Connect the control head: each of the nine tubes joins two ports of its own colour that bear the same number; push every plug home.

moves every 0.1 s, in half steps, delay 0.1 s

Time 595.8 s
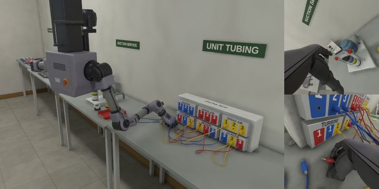C518 R557681621513591539588508452008t516530608i522563610m505543574r489540567l473537560e468646560 L365605750479594528451514414096t515512623i526395624m505394625r484394622l460398603e289578682

hold
Ri500495500
Rt499498500i500499500
Rt500502499i500496498m500500499r500500499l500500499
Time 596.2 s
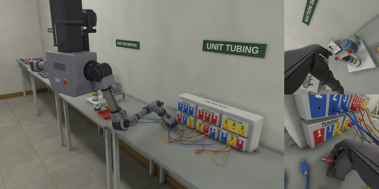C518 R558681621513591539588508452003t516533608i522558610m505543574r489540567l473537560e469646560 L365605750479594527451514414096t515512623i526395624m505394625r484394622l460398603e289578682

Rt501507497i500493496m500500497r500500497l500500497
Rt501510496i499491495
Rm500500497r500500497
Rt501510497i499491496m500500497r500500497l500500498
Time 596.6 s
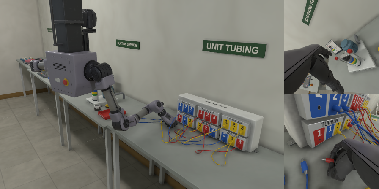C518 R558681621513591539588508452001t516534607i522556609m505543572r489540564l473537557e469646560 L365605750479594527451514414096t515512623i526395624m505394625r484394622l460398603e289578682

Rm500500497r500500497l500500498
Rm500500497r500500497l500500498
Ri499491495m500500497r500500497l500500498
R498500499
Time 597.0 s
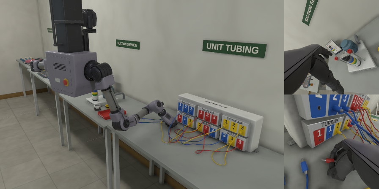C518 R558681621513591539587508452001t515534607i522556609m505544568r489540561l473537555e469646560 L365605750479594528451514414096t515512623i526395624m505394625r484394622l460398603e289578682

R498480496500502500500m500500497r500501497l500501498
R497452493t502508497i500492496m500500497l500501498
R501422496501504498500t502505498i500495497l500501498
R503404499501508498500t502503499i500496498m500501498r500501499
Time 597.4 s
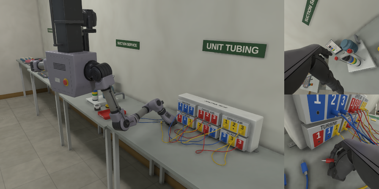C518 R557676620513591539587508451001t514534608i522556609m505544565r488541557l473538553e469646559 L365605750478594527451514414096t515512623i526395624m505394625r484394622l460398603e289578682

R503394502500510500500t502504499l500501499
R503396502500514500500t502506498i500494497r500502499
R509422504501522498500t502507497l500501499
R514454507503532499500t502509496i499493496l500501499
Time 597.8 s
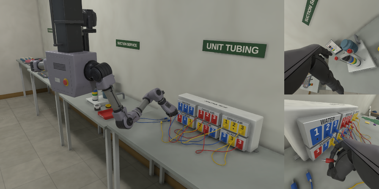C518 R558656620517591538583507445002t515533608i522556609m505545563r488542556l472539552e475644563 L365605750479594528451514414096t515512623i526395624m505394625r484394622l460398603e289578682

R516478508503536499500t502510495i499492495
R517484507501536498500t502506497i500495497
R517488507501536498500t502504498i500496498
R519490508502536497500
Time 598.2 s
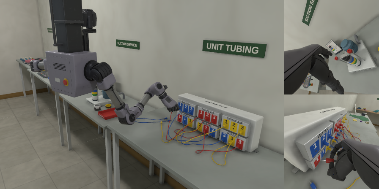C518 R562649622527590534566508425001t515534608i522557609m505545563r488543556l472540551e478641576 L365605750478594528451514414096t515512623i526395624m505394625r484394622l460398603e289578682

R518504509502534497500
R516520506501532498500
R509542504501522498500
R503556502501512498500
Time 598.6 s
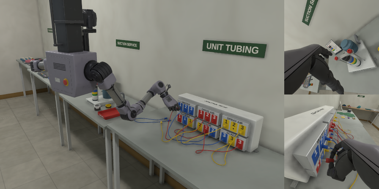C518 R565650623535589528549508413002t515533608i522557609m505545563r488543556l472540551e479638582 L365605750478594528451514414096t515512623i526395624m505394625r484394622l460398603e289578682

R498566499500506500500
R498564499500504500500
R500562500502504501500
R502558501503504499500
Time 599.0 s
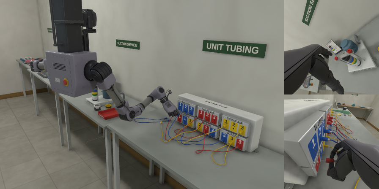C518 R566662623538589526543508410002t515533608i522557609m505545563r488543556l472540551e477640582 L365605750478594528451514414096t515512623i526395624m505394625r484394622l460398603e289578682

R505552503500504500500
R507542504
R506522506500502500500
R503508502
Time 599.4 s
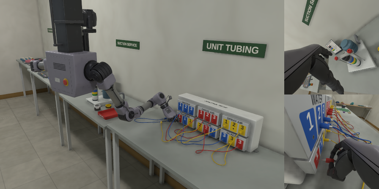C518 R566673623538589525541508409002t515533608i522557609m505545563r488543556l472540551e476640583 L365605750478594528451514414096t515512623i526395624m505394625r484394622l460398603e289578682

hold
R500500500
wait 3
R503500502
R508500506
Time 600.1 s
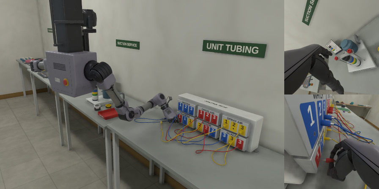C518 R567674624538589525540509409002t515533608i522557609m505545563r488543556l472540551e476640583 L365605750479594527451514414096t515512623i526395624m505394625r484394622l460398603e289578682

R512500508
R512500508
R508500506
hold
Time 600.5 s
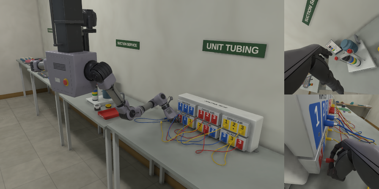C518 R569674625538589525540509409002t515533608i522557609m505545563r488543556l472540551e477639585 L365605750479594528451514414096t515512623i526395624m505394625r484394622l460398603e289578682

hold
Rt501505499i500495498
Rt501505498
Rt501506498i499493497
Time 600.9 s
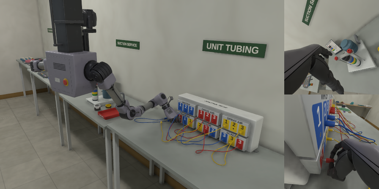C518 R569674625538589525540509409002t515533608i522557609m505545563r488543556l472540551e477638585 L365605750478594527451514414096t515512623i526395624m505394625r484394622l460398603e289578682

R502500504501500498500t502508497i499492496
R506498506503504495500t503513494i499488493m500500501r500500501l500500501
R508498510507510493500t504517491i499485490
R510494517509514489500t505520489i499482487
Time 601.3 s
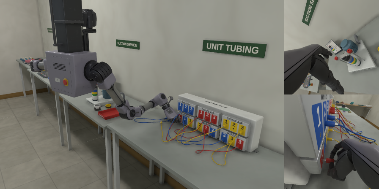C518 R569674625540588526539509409001t514534608i522556609m505545563r488543556l472540551e477638585 L365605750478594527451514414096t515512623i526395624m505394625r484394622l460398603e289578682

R512490522512518486500t506522487i499479485m500500499
R515486527513518487500t507525485i498476482r500500499l500500499
R518484531513514487500t508527482i498474479
R518482531513510487500t509529479i498471475
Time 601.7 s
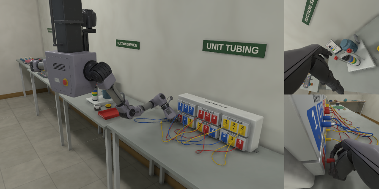C518 R571673627549583526529513405000t512537607i522557609m505545563r488543557l472540551e477637588 L364606750478594527451514414096t515512623i526395624m505394625r484394622l460398603e289578682

R520484535512508486500
R523482537508504491500t511527481
R524482536i497468473
R527482532
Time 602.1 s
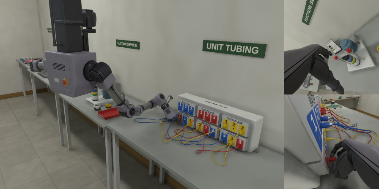C518 R572673629556578527523517404000t508543605i522561610m505545563r488543556l472540551e477636591 L364606749478594527451514414096t515512623i526395624m505394625r484394622l460398603e289578682

hold
hold
hold
hold
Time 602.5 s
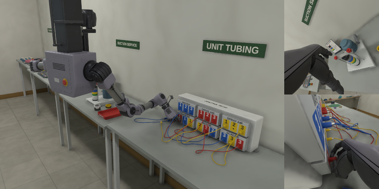C518 R573673630556578527523517404000t507545605i522562610m505545563r488543556l472540551e478635591 L364606749478594527451514414096t515512623i526395624m505394625r484394622l460398603e289578682

R508492513t513522483i497467474
R501500498t511514489i498472481m500500502r500499502l500499502
R496502492t508499499i499488493m500499505r500497506l500499504
R491498489t508494502i500495498m500498508r500499507l501497506
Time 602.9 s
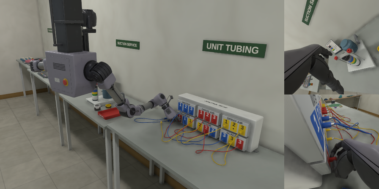C518 R573673630557577529524518405000t507544605i522561610m505545563r488543556l472540551e477637589 L364605750478594527451514414096t515512623i526395624m505394625r484394622l460398603e289578682

R475484483t507490502i500501499m500499508r500498508l501498506
R462466474t506489502i500505499m500500506r500499507l500499505
R460442473498494499500t504491501i501505499m500501504r500499504
R470422480497490501500t501496500i500503500r500500501
